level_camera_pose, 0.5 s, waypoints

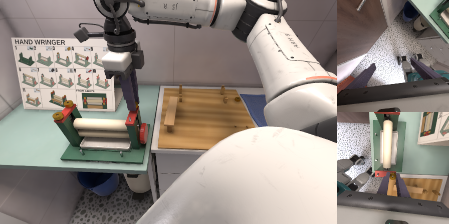R -107 291 363, 0 100 0, 15 0 99, 22. L -389 158 -116, 0 100 0, 67 0 74, 128. Base. Head -48 42. Camera 1335, 0 67 74, 100 0 0
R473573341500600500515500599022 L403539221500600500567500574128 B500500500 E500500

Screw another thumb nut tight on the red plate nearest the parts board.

R473573341500600500597500525012 L403540221
